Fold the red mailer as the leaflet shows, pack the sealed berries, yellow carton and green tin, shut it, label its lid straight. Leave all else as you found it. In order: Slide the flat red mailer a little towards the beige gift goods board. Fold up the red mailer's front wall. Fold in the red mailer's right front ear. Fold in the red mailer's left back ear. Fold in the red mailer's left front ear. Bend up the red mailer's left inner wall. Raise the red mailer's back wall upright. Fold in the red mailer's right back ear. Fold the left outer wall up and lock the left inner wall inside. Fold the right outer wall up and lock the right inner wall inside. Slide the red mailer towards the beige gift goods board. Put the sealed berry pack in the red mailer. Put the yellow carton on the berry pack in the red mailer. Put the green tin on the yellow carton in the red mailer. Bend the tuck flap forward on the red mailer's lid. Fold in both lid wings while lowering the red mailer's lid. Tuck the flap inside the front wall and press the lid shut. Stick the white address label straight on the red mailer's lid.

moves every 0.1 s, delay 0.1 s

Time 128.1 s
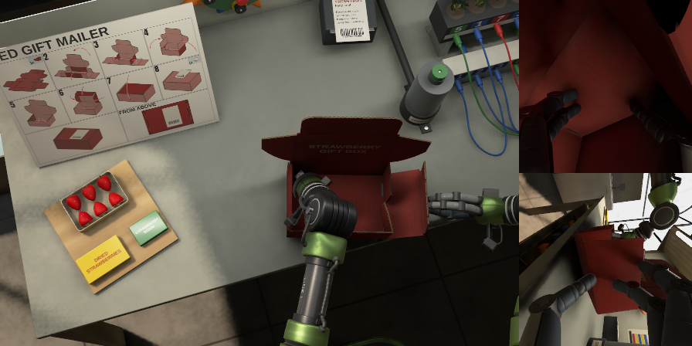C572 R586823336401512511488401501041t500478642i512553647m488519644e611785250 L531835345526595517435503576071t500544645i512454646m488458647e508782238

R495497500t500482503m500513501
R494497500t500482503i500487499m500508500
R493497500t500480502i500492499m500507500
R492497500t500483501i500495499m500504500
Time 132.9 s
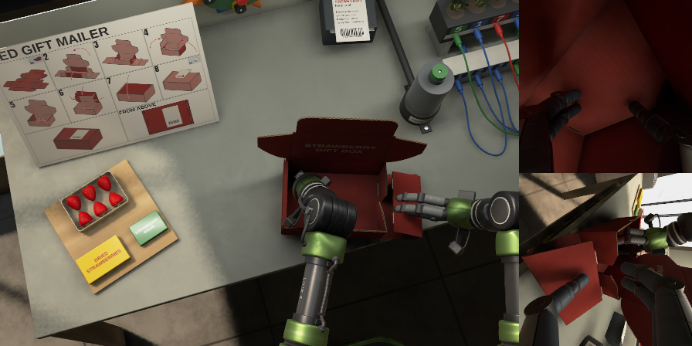C572 R573822336415547523452412503042t500469645i512529646m488528647e610784238 L531835345526595518435504576067t500542645i512458646m488458647e508782239

R507512504493494491500t500518494i500485496m500484496
R507512503493494490500t500517494i500484496m500485496
R508512502494496488500t500508499i500491499m500491499
R508513501495498486500t500504500i500493499m500494499
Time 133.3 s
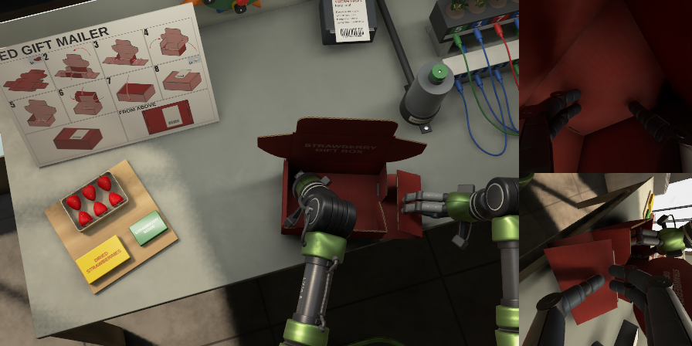C572 R575826337419556514444418506001t500492638i512511642m488510642e610785244 L531835345526595517435504576067t500541645i512458646m488458647e508782238

R508511501497499484500t500485508i500512506m500511505
R508508500497500482500i500515506m500512505
R507504500498500481500t500486506i500515505m500511504
R507501501498500480500t500491503i500505501
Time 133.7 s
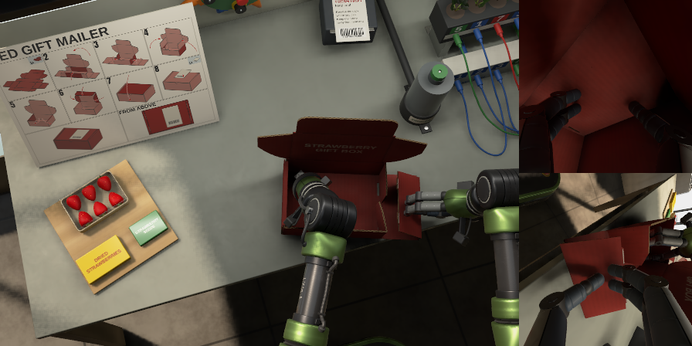C572 R578830337429570509431428509010t500487643i512515646m488513645e610785247 L531835345526595517435504576067t500541645i512458646m488458647e508782238

R507501501498500484500t500490502i500503499m500506500
R509502501t500494501i500501499
R510506499499500497500t500497500i500503500m500505500
R510510498500500501500t500500499
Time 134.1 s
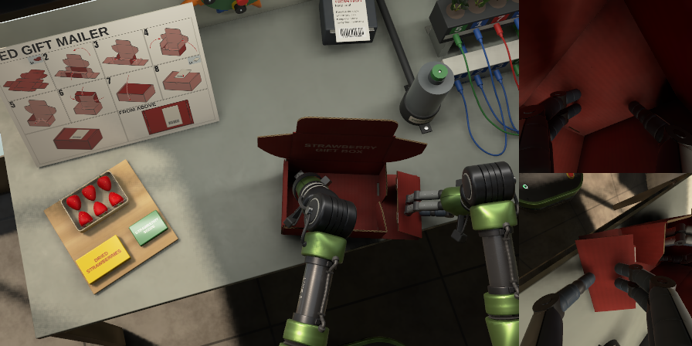C572 R582830337444582507418443511029t500475646i512522646m488521646e610785250 L531835345526595518435504576066t500541645i512458646m488458647e508782238

R507511497i500502500
Rt500501500
R501504499501500501500
hold
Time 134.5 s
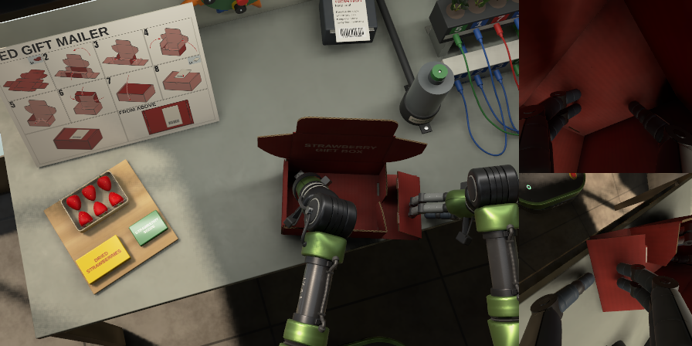C572 R584833336442581507419442511031t500476645i512524646m488523646e610785248 L531835345526595518435504576067t500541645i512458646m488458647e508782238

hold
hold
R496502501500501500500i500499500
R492503501
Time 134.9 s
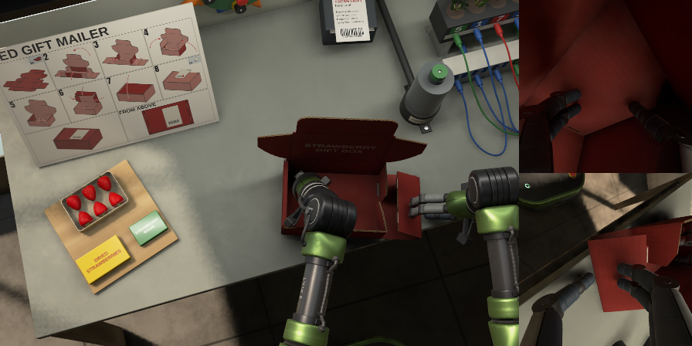C572 R584833336442581508420441510031t500476646i512524646m488523646e610785248 L531835345526595518435504576067t500541645i512458646m488458647e508782238

R489503501i500499501
R487503501500501500500t500499500
R490502501t500498500
R492501501
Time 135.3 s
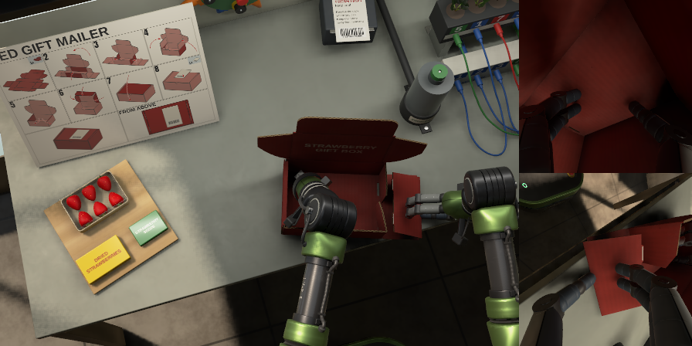C572 R582834336442581509420441511029t500477645i512522646m488523646e610785248 L531835345526595517435504576067t500542645i512458646m488458647e508782239

R493494501500500503500
R494485500501500506500t500500501
R495479500503499511500t500500501i500499500
R496476499507498516500t500506499i500496499m500497500
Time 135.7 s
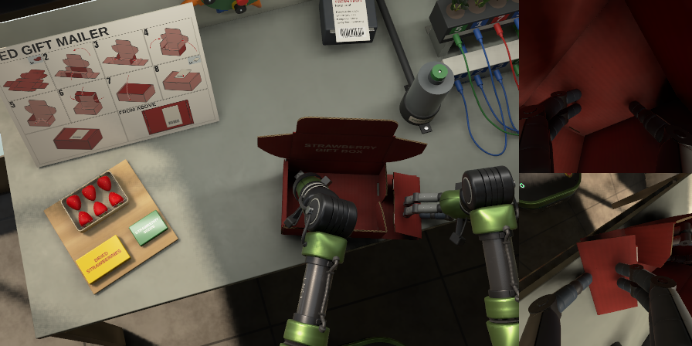C572 R581832336441580509421440512034t500472646i512522647m488523646e610785248 L531835345526595517435504576067t500542645i512458646m488458647e508782238

R495477498509499520500t500512497i500493498m500494499
R493478498509501522500t500517495i500491497m500492498
R487480499509504521500t500515496i500494498
R480483500508507519500t500508498i500498499m500498499
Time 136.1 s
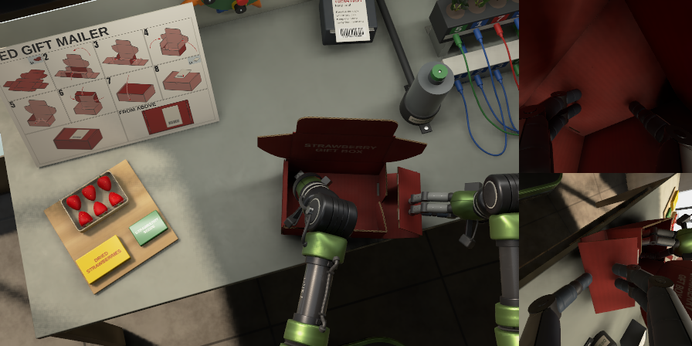C572 R580824336427567515433426506025t500476645i512516645m488518646e610785243 L531835345526595517435503576067t500542645i512459646m488458647e508782238

R473488500507508513500t500499501i500502501m500502501
R470494500506508507500t500494502i500504501m500504501
R468500500505506496500t500491503i500505501m500505501
R469503501504505487500t500491503i500509502m500505501
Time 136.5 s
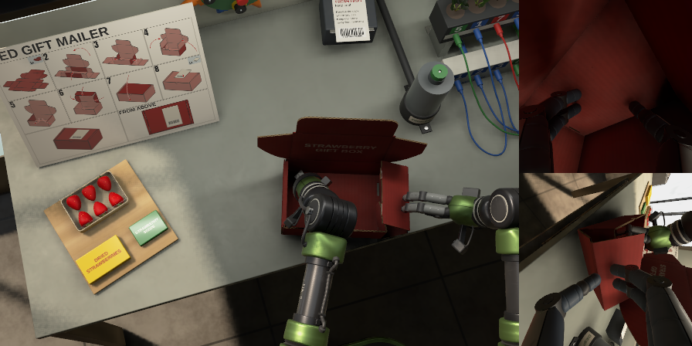C572 R572819336420553527446416503019t500481643i512516645m488518645e611784236 L531835345526595518435504576067t500542645i512458646m488458647e508782238

R473503501502503481500t500493503i500509502m500504501
R477503502501502478500i500507502
R482504502500501477500i500504501
R486505502500501476500
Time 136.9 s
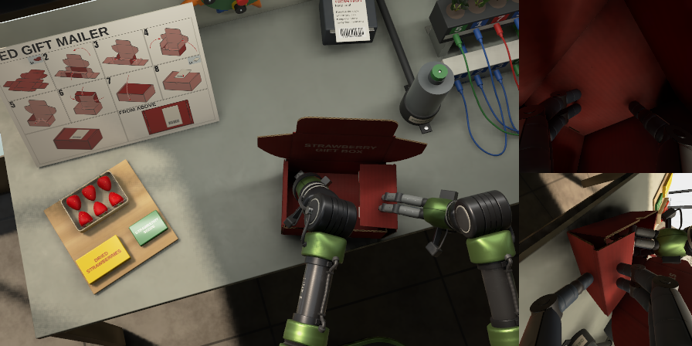C572 R564820336433568531430429504034t500473646i512526647m488522646e612784239 L531835345526595518435503576067t500542645i512458646m488458647e508782238

R489507501499500476500t500501500
R491509501499500476500t500502499i500499499
R493510501499500477500t500508497i500494498m500496499
R495511501499500478500
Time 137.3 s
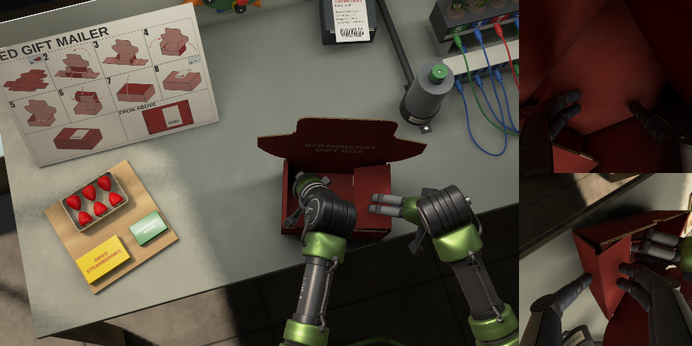C572 R561822336451582530415448505034t500473646i512527647m488523646e611785245 L531835345526595518435503576067t500542645i512458646m488458647e508782238

R497510500499500483500t500506499i500495499
R499508500499500487500t500503500
R500508500499500491500i500497500m500497500
R501507500499500493500t500504499i500496499m500496499
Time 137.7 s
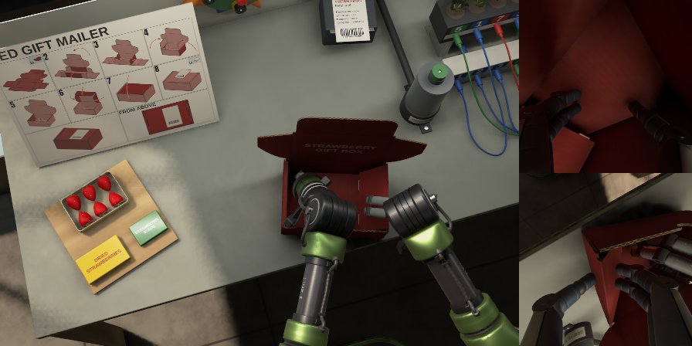C572 R561825336471591530405468505025t500479644i512522646m488520646e607784251 L531835345526595518435504576067t500542645i512458646m488458647e508782238

R502507500499500494500t500504499i500496500m500495499
R502506500500500494500t500505499i500496500m500495499
Rt500505499i500495500m500494499
Rt500505499i500494499m500493499
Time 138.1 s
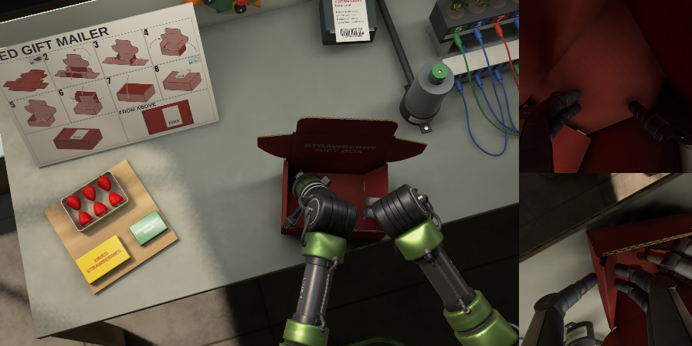C572 R561827336477593529404474506020t500482644i512520646m488518645e606784252 L531835345526595518435504576067t500542645i512458646m488458647e508782238

Rt500506499i500493498m500492498
R501503500499500500500t500507498i500492498m500491497
Rt500507498m500490497
R501504500t500508498i500491498
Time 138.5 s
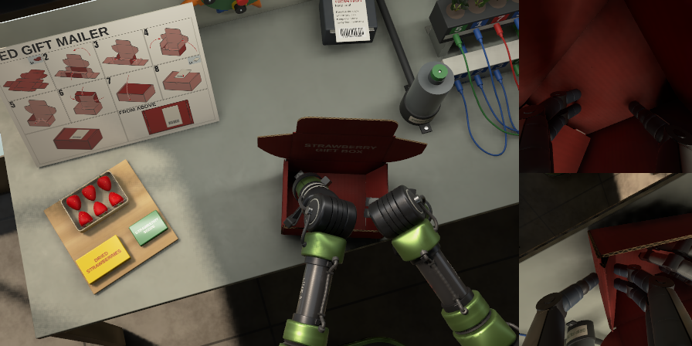C572 R561827336479593530403476505017t500483644i512518646m488517645e606784252 L531835345526595518435504576067t500542645i512458646m488458647e508782238

R501507500t500509497i500491497m500489496
R502511500i500490497
R502515500t500510497m500488496
R502517500
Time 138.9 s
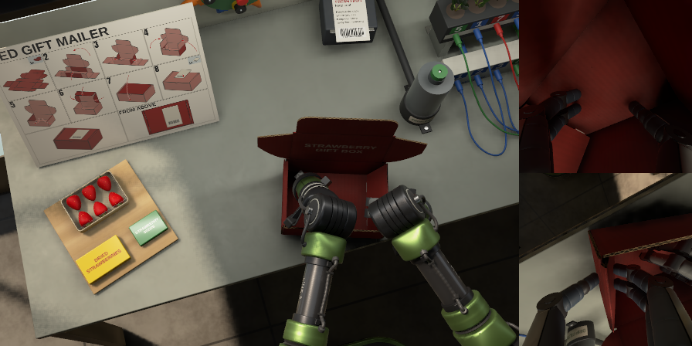C572 R561827336479593530403476506015t500485643i512517645m488516645e606784252 L531835345526595518435504576067t500542645i512458646m488458647e508782238

R501516500t500509497i500490497m500487496
Rt500510496i500490496m500486495
hold
Rt500511497i500490497m500485495
